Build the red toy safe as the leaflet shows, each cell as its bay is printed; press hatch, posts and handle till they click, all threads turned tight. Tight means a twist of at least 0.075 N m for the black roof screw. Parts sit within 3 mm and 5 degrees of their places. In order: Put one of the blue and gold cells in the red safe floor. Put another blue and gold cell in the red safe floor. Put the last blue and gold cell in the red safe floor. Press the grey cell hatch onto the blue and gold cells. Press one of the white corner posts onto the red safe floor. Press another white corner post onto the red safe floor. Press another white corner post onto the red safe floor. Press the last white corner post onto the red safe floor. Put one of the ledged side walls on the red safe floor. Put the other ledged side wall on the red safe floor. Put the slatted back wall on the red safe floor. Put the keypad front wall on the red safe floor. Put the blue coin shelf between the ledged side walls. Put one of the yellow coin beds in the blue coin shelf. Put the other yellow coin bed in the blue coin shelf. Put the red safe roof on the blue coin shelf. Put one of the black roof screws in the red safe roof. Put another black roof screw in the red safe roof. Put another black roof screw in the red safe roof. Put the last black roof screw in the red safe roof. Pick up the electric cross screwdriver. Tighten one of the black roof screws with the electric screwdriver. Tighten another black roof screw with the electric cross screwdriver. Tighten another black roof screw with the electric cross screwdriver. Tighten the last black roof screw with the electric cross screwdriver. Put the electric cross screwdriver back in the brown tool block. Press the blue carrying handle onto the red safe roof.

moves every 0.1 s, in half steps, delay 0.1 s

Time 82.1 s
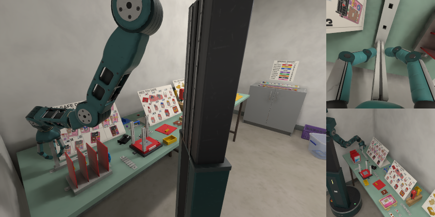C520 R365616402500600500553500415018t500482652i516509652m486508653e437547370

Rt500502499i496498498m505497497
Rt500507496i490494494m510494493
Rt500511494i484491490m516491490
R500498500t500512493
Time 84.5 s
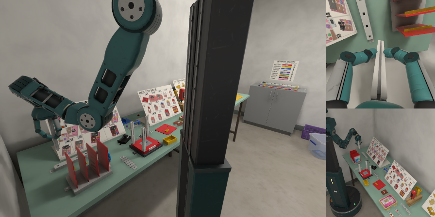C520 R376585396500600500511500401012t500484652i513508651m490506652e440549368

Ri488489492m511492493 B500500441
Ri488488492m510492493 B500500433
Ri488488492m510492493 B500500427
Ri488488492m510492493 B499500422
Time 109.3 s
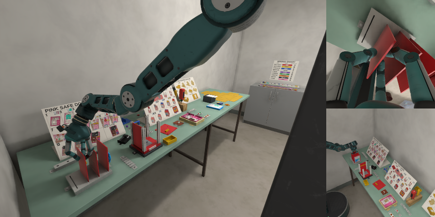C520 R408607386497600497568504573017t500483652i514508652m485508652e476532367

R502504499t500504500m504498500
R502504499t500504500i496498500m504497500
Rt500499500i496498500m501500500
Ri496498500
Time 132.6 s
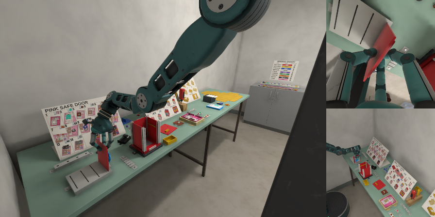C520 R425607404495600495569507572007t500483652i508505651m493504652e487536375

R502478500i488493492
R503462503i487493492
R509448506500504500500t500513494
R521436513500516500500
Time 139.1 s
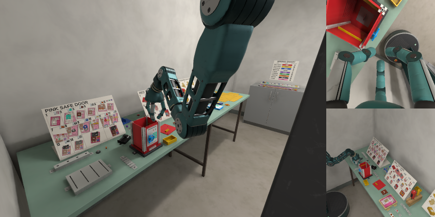C520 R488576428498600504576504436024t500480653i517510652m483510653e520555363

R529424439496490499500
R522442454497492497500
R513464472
R505484489498498500500
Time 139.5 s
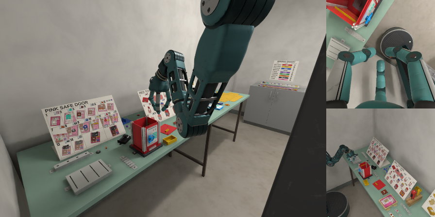C520 R493561417499600503580503441024t500480653i517510652m483510653e521554363

hold
hold
B501500499
B506500492
B515500479
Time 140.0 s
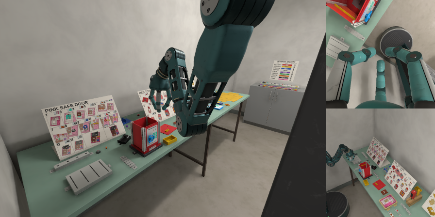C520 R494560416499600503581503441024t500480653i517510652m483510653e521554365

R499502504 B526499463
R498504508 B536498448
B543498438
B549497432
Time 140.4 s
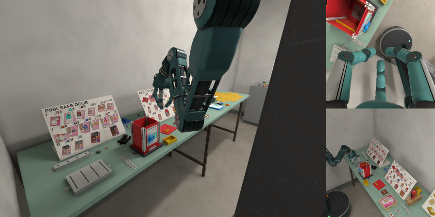C520 R497560425499600503576503435024t500480653i517510652m483510653e520554374

R501500502 B552497427
R504500501 B552496426
B549497430
B545497438
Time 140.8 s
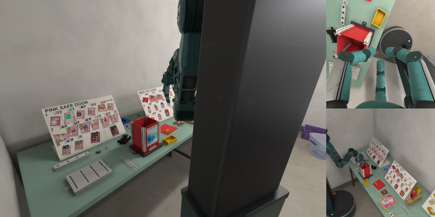C520 R510560454500600503559502419024t500480653i517510652m483510653e520554396

B538498447
B529498459
B519499474
R498496491 B509499491
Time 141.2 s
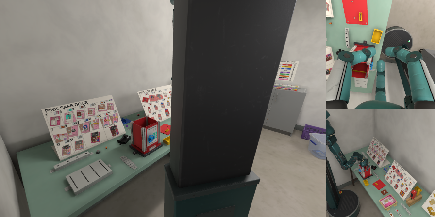C520 R522560470500600503546502411024t500480653i517510652m483510653e524554412

B507499506
B513500520
B525500533
R495504511 B536501546
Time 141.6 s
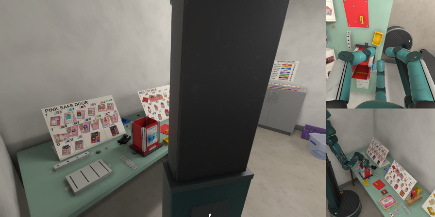C520 R522560474500600503545503411024t500480653i517510652m483510653e523554417

R494506515498498500500 B545502558
B552503569
B557504575
R497498497 B560504578
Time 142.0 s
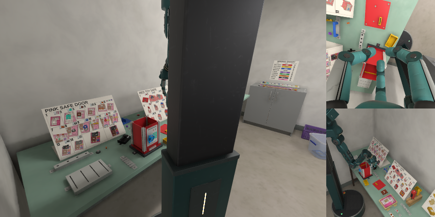C520 R500560491499600503559503419024t500480653i517510652m483510653e510554433

B561505579
R496500499 B561505579
B558504574
B553504567
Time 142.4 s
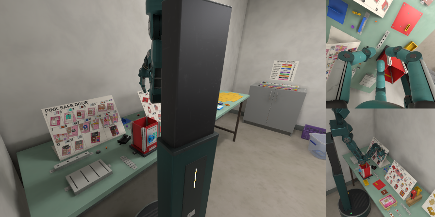C520 R464560507499600503576503435024t500480653i517510652m483510653e487554453

B546503559
B538502548
R506496493 B529502535
B519501523
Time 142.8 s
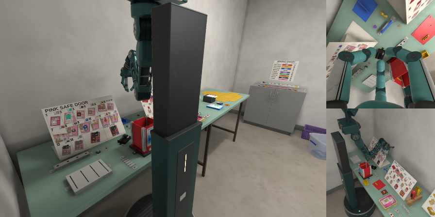C520 R433560514499600502586502449024t500480653i517510652m483510653e466554465

R506498499 B508501508
R506498499
hold
hold
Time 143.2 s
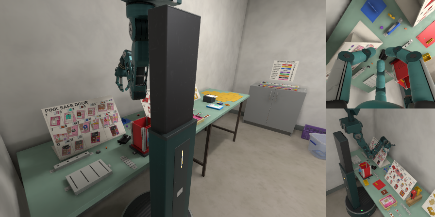C520 R426560515499600502588502453024t500480653i517510652m483510653e461554467

R498500500500502500500
hold
hold
hold
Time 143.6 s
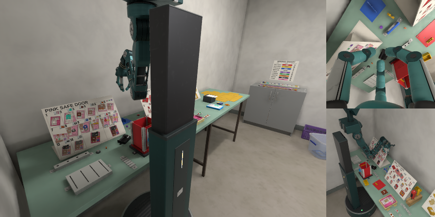C520 R427560515498600502588502452024t500480653i517510652m483510653e461554467

hold
R498524508500498500500 B500500500
R489552518500494500500
R482582531500490500500
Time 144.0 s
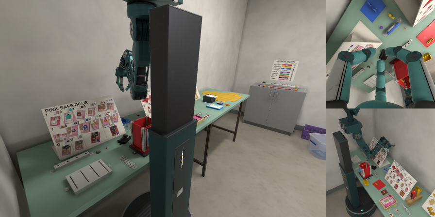C520 R427562515498600502588502453024t500480653i517510652m483510653e461554466

R478602538500486500500
R479616544500484500500
R479622544500484500500
R477622544500486500500
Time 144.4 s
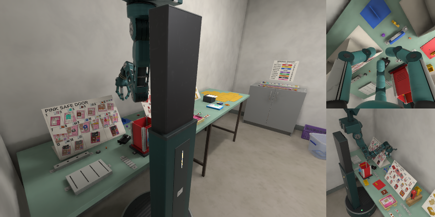C520 R423582523499600501592501461024t500480653i517510652m483510653e463556462

R475622545500486500500
R475618545502484500500
R477612542502484500500
R483592535502488500500
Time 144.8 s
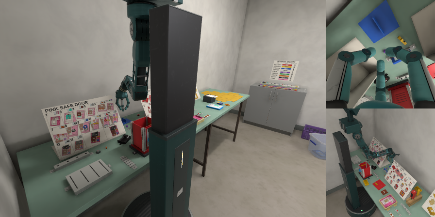C520 R418608532500600499596500471024t500480653i517510652m483510653e461554467

R488564526502492500500
R494534515
hold
R500500500501500502500
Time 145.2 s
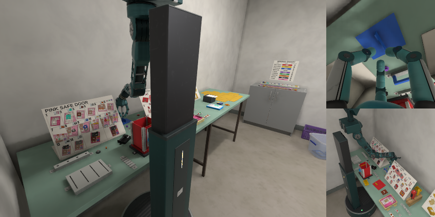C520 R415622537501600500597499477024t500480653i517510652m483510653e458550475

hold
hold
R504526499
R509550498t500503500i498499500m503498500
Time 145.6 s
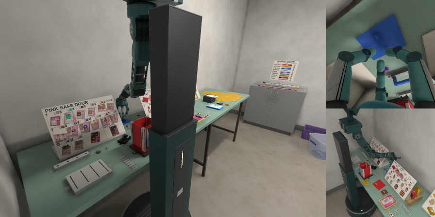C520 R415622537500600500597500477024t500480653i517510652m483510653e458551474

R507554498t500506500i496498500m505497500
R502542500
R500526502t500506500i496498500m505497500
R500512500500498500500t500506500i496498500m505497500
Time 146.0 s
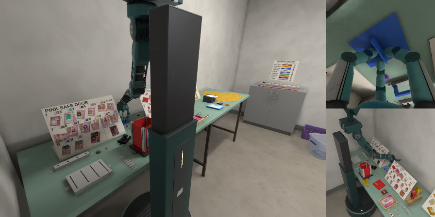C520 R416632537500600500597500477016t500485653i515508652m486508653e457549477

Rt500506500i496498500m505497500
Rt500506500i496498500m505497500
Rt500506500i499500500m505497500
Rt500502499i498499499m502499499
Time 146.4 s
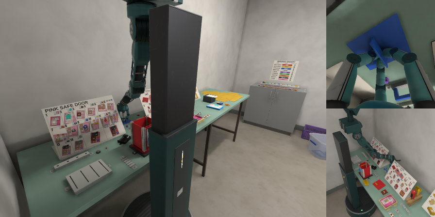C520 R416634537500600500598500478005t500491653i512507653m491505653e457548478

Rt500506496i492495495m507496495
Rt500510493i486492491m513492490
Rt500513492i483490489m516491488
Ri484491490m515491489
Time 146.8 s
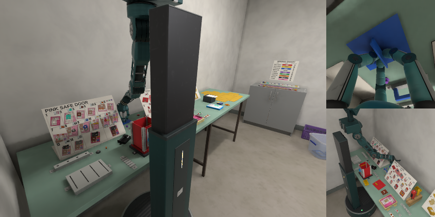C520 R416634537500600500598500478001t500493652i510506652m493504652e457548478

Rm515491490
Ri485491491
R500498500
R500492500
R500480500
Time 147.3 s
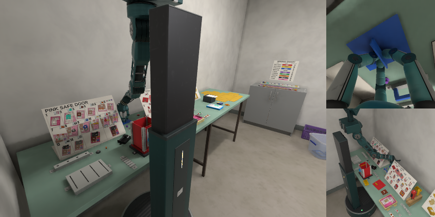C520 R416634537500600500598500478000t500494652i510506652m494504651e457548478

R500456498
R503434495
R508408485
R512388476
